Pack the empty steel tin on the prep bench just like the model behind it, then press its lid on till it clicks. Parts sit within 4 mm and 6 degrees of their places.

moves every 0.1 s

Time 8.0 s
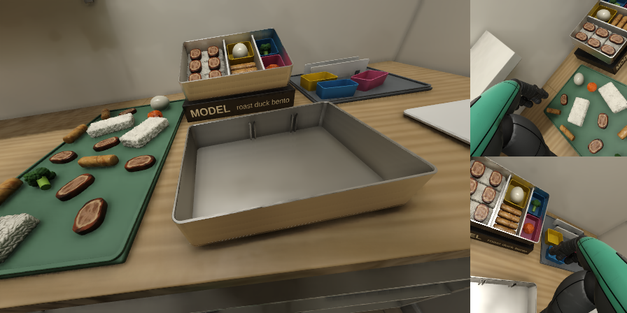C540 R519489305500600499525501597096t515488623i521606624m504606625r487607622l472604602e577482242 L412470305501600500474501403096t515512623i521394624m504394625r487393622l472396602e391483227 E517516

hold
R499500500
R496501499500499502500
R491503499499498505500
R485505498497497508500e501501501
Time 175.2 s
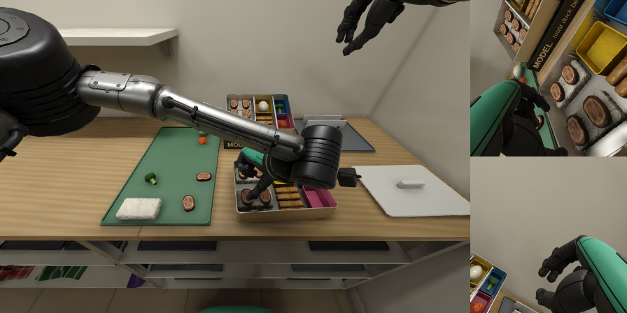C542 R554511342499582557498443582015t515532624i524562626m507562625r490540566l479540559e622514248 L509579311461592498504500400036t515488625i515418626m507457574r490459566l479461559e446513292 E500534

L501497502499515496500t500490500i500510500
L500498503500519495500t500498499i500502499
L500498503499523494500t500497499i500503499m500500499r500500499l500500499
L501499504498525493500t500498500i500503500m499500500r500501500l500500501
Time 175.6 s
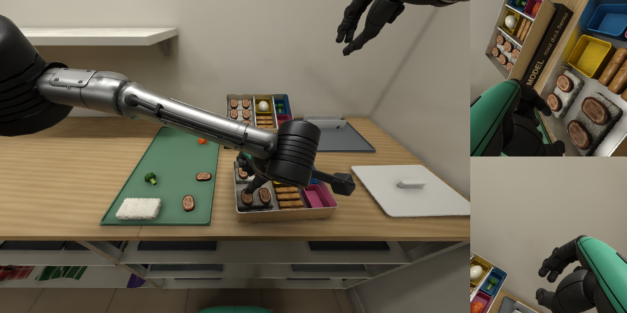C542 R554511342499582557498443582015t515532624i524562626m507562625r490540566l479540559e622514248 L509578312468594507479500402024t515480624i515426625m507457574r490459566l479461559e436513291 E500534

L501500504498526493500t500499500i500504500l500500499e464506494
L501500505497526493500i500503500m500500499r500500499e464506493
L501500505496526494500t500499500i500501500m500500501r500500501l500500501
L502499506496526494500l500500501
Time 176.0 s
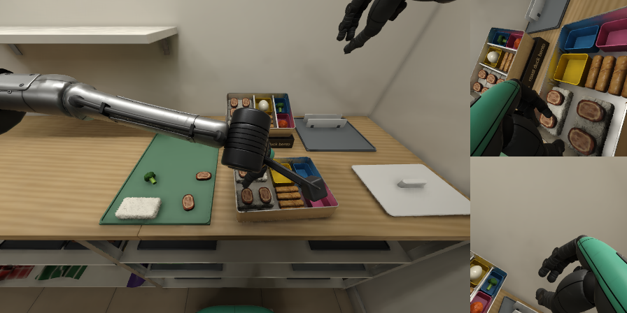C543 R554510341499582557498443582015t515532624i524562626m507562625r490540566l479540559e622513248 L510577314481597512444499417021t515479624i515429625m506457573r490460565l479461559e422515288 E500534

L502500506495526494500
L501500506494526495500
L501501506494527496500
L501501507494526496500
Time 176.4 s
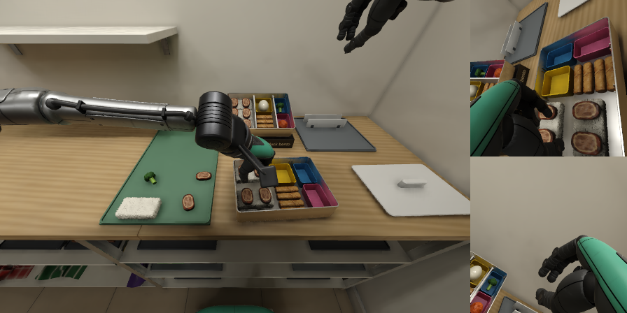C543 R554510341499582557498443582015t515532624i524562626m507562625r490540566l479540559e622513248 L512578317492599510418499443020t515478624i515429626m506457574r490460566l479461560e412521285 E500534

L502501507494526496500
L502500507494525497500
L502501506494523498500
L502501505495519499500e507511505
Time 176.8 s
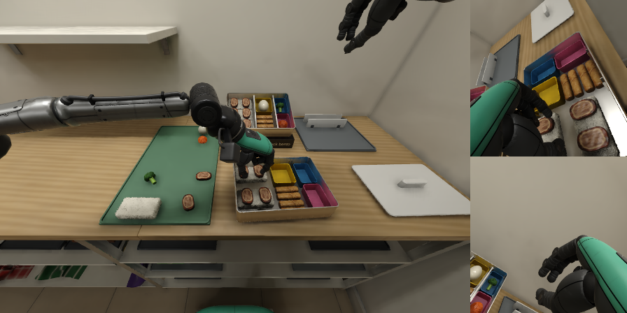C543 R554510341499582557498443582015t515532624i524562626m507562625r490540566l479540559e622513248 L513578319499600503403500475020t515478624i515429626m506457574r490460566l479461560e410527286 E500534

L501502503496515499500e506508504
L500502501497511499500
L500502500
hold
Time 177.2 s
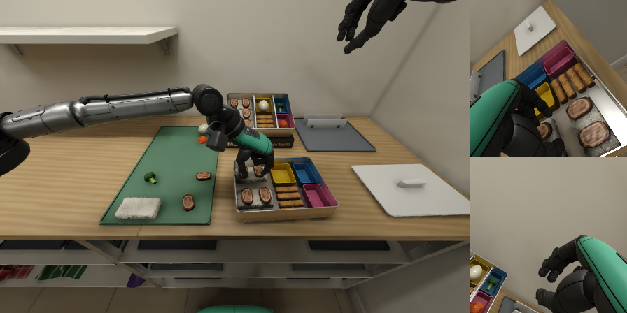C543 R554510342499582557498443582015t515532624i524562626m507562625r490540566l479540559e622513248 L513579320501600498400501491020t515478624i515429626m506457574r490460566l479461560e412530287 E500534

hold
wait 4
L499499500
hold
hold
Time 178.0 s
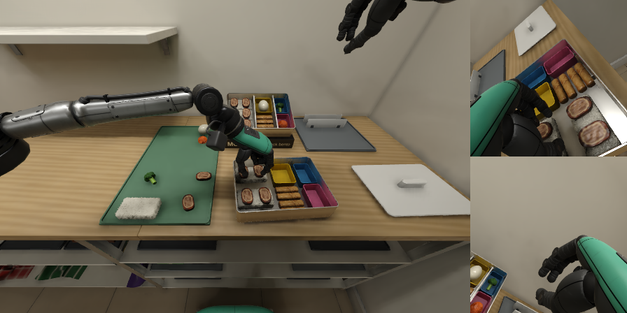C543 R554510342499582557498443582015t515532624i524562626m507562625r490540566l479540559e622513248 L513579320501600498400501491020t515478624i515429626m506457574r490460566l479461560e412530287 E500534

hold
L500508500500501500500
L500517500
L501524499
L501524499500500499500
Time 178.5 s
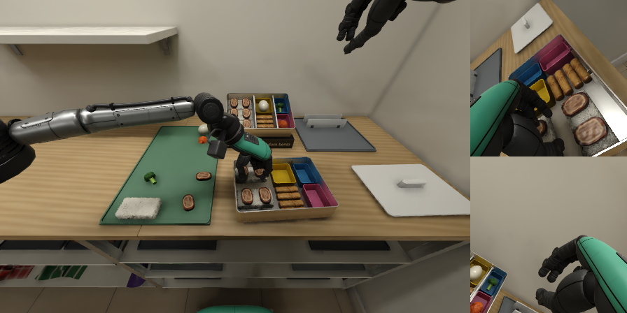C543 R554510342499582557498443582015t515532624i524562626m507562625r490540566l479540559e622513248 L513584320501600498400500492020t515478624i515429626m506457574r490460566l479461560e412533287 E500534

L500521499
L499515499
L500508497
L501502494
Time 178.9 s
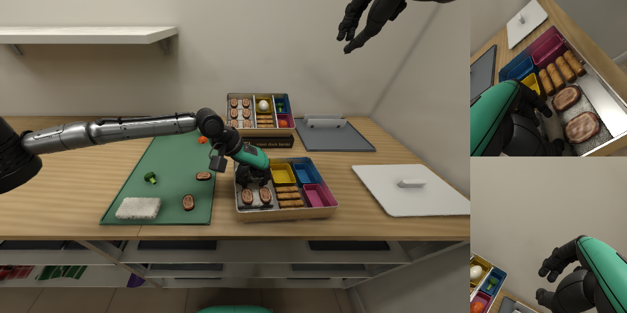C543 R554510341499582557498443582015t515532624i524562626m507562625r490540566l479540559e622513248 L513591320501600498400501492020t515478624i515429626m506457574r490460566l479461560e412536287 E500534

L501500492
L500499492
L500500492e498495499
L500500492
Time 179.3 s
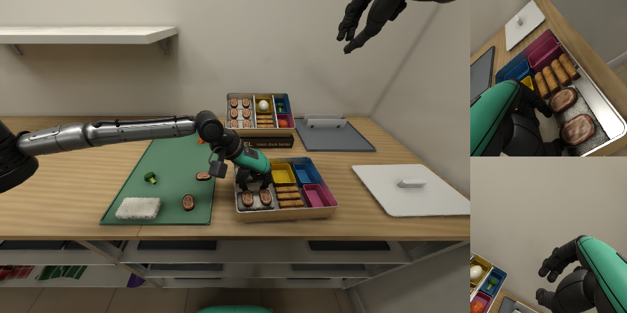C543 R554510342499582557498443582015t515532624i524562626m507562625r490540566l479540559e622513248 L513591317501600498400501491020t515477624i515429626m506457574r490460566l479461560e411536287 E500534

L500500492
L500500492
L500499493t501501501
L501500494
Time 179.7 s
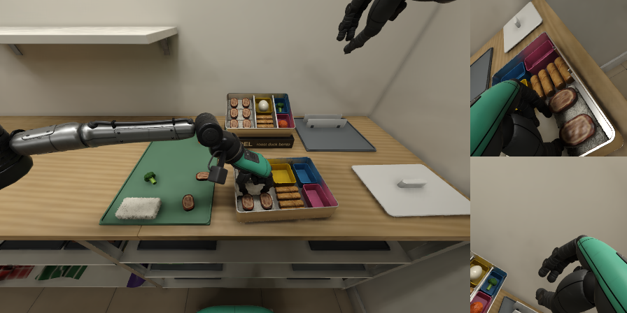C543 R554510342499582557498443582015t515532624i524562626m507562625r490540566l479540559e622513248 L513591314501600498400501491020t515478624i515429626m506457574r490460566l479461560e410535286 E500534

L501500496
L500500496
Lt501500500
L500500499i500500499
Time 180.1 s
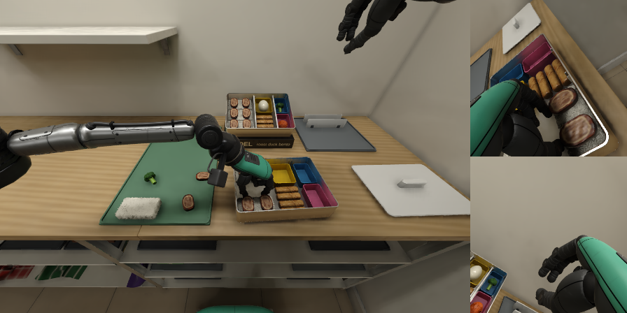C543 R554510342499582557498443582015t515532624i524562626m507562625r490540566l479540559e622513248 L513591312501600498400501491020t515478625i515429626m506457574r490460566l479461560e410535286 E500534

L500500501
L500500502
L500499502
Li500500501
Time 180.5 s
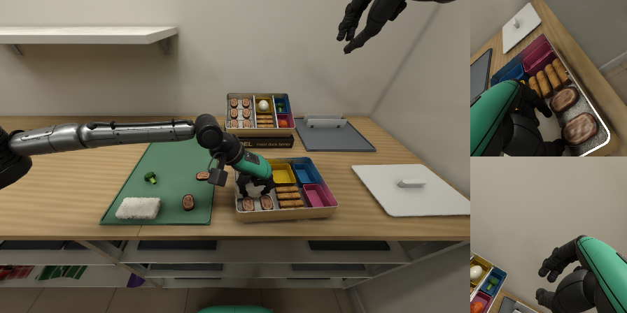C543 R554510342499582557498443582015t515532624i524562626m507562625r490540566l479540559e622513248 L513591313501600498400501491020t516478625i515429625m506457574r490460566l479461560e410535286 E500534

hold
L500500500t500500499
hold
Rt500495501i500506501m499497498
Rt500482503i498521503m498486486
Rt500468501i497534501m499480467
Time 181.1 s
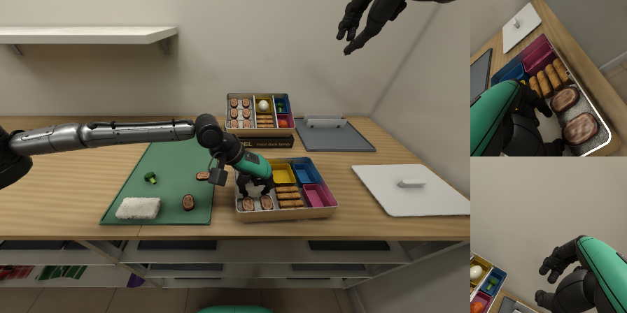C543 R554510342499582557498443582021t515526626i524569627m505557621r490540566l479540559e622513248 L513591313501600498400501491020t516478624i515428626m506457574r490460566l479461560e410535286 E500534

Rt500463498i494535497m501488459
Rt500472496i494524495m501497467
Ri494512496m501501482
Rm500500492
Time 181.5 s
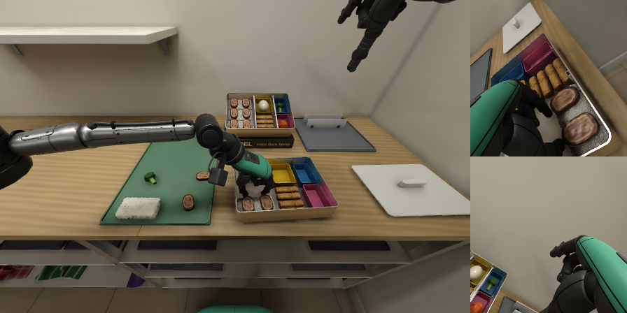C543 R554510342499582557498443582070t515490624i517605624m506544577r490540566l479540559e622513248 L513591313501600498400501491021t516478624i515428626m506457574r490460566l479461560e410535286 E500534

hold
Rm500500499
L500496500
L500491500
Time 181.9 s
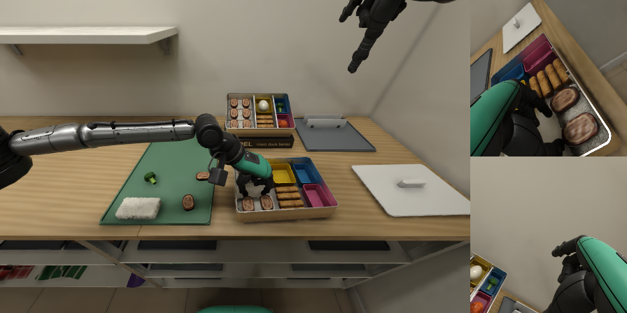C543 R554510342499582557498443582072t515488623i515606623m506544574r490540566l479540559e622513248 L513591313501600498400501491021t516478624i515428626m506457574r490460566l479461560e410535286 E500534

L500484500
L500479499500500501500
L500476499
L500476500
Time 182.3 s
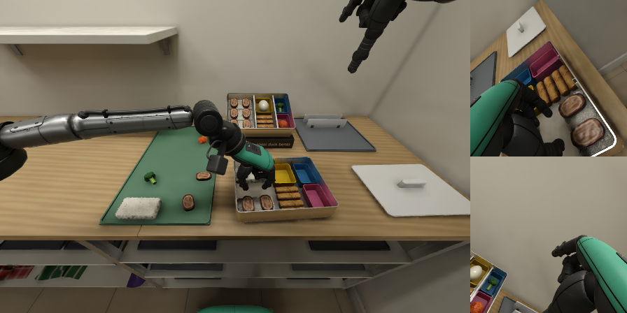C543 R554510342499582557498443582072t515488623i515606623m506544574r490540566l479540559e622513248 L513583313501600498400501491021t516478624i515428626m506457574r490460566l479461560e410532286 E500534

L495478502500497499500e495488496
Rt500502501i500497501 L488479505501493497500
R493498499499497499500t500511501i500488502 L479477508501487495500
R482497498498493498500t500516502i500483502 L471472511501483493500
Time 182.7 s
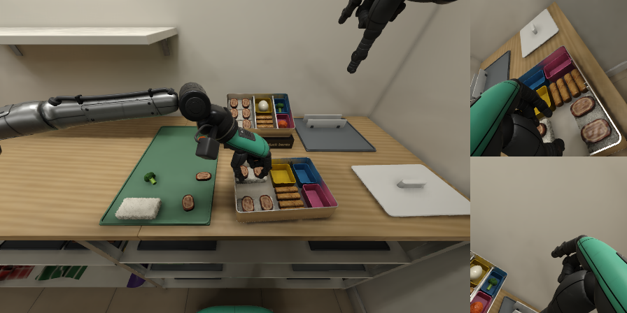C543 R553511342499582557497443582068t515490624i515602625m506544574r490540566l479540559e622513248 L509574315504600500402504482021t516478624i515428626m506457574r490460566l479461560e405528283 E500534

R469502496496489497500t500513501i500485501 L465466514502479492500
R458512496495486496500i500489500 L461462516503476491500
R451522495494483494500i500489500e488489517 L459460516504475491500e466490464
R446529495494481493500t500501498i500490500e485488520 L458460516505475491500e470491463
